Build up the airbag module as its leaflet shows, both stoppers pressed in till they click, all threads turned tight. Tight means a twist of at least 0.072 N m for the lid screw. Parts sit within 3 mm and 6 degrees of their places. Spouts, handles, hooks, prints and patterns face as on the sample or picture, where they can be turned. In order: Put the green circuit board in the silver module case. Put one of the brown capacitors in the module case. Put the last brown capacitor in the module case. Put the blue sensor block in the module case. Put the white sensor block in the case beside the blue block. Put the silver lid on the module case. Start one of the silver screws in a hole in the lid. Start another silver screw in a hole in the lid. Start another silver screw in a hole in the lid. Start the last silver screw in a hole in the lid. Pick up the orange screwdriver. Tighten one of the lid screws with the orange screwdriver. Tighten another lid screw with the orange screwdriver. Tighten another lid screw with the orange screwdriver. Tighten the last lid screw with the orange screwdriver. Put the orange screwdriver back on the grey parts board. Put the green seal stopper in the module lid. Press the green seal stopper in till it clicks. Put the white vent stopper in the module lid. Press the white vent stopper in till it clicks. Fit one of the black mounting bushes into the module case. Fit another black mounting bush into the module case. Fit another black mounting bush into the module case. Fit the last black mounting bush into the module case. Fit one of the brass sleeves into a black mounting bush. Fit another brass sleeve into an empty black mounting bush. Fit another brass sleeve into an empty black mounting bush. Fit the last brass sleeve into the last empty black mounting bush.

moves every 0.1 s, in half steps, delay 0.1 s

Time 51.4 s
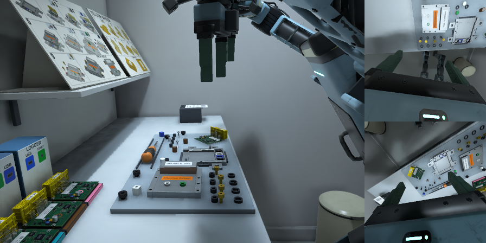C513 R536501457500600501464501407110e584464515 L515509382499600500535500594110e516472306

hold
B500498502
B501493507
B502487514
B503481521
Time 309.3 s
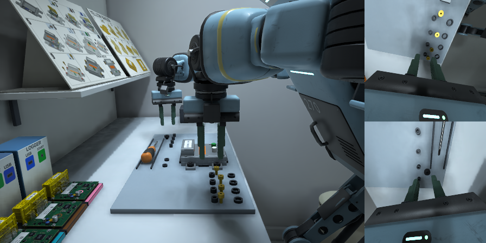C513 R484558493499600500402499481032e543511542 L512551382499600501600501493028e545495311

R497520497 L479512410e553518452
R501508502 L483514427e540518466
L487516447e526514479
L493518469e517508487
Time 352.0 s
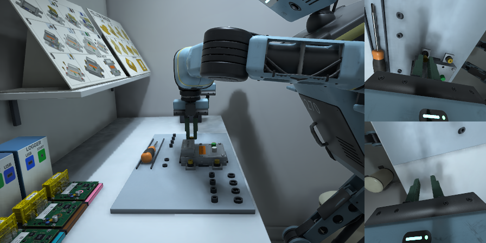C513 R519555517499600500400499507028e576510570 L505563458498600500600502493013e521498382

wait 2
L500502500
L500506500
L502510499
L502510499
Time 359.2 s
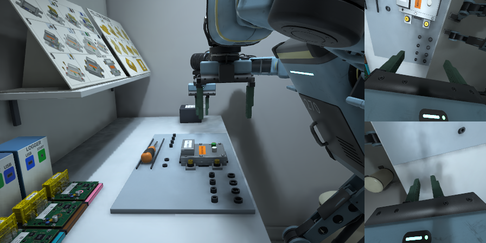C513 R519555517499600500400499507028e576509570 L523533400499600500600501493100e537484324

hold
hold
hold
hold
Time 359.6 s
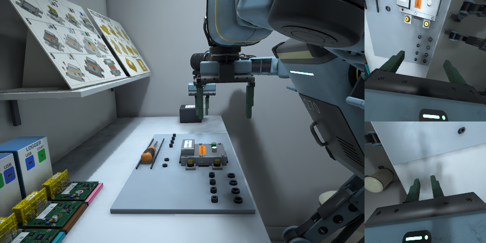C513 R519555517499600500400499507028e576509570 L523533400499600500600501493100e537484324

done
